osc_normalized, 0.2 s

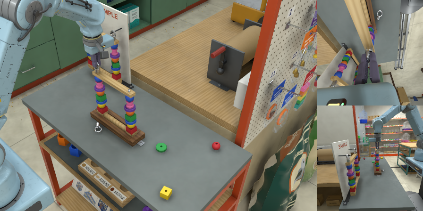R 557 107 268, 1 0 -100, -100 5 -1, 5. Camera -66 -765 963, 57 51 -65, 68 -73 2

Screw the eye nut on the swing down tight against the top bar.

[-0.001, 0.006, 0.000, 0.012, 0.004, -0.633, 1.00]
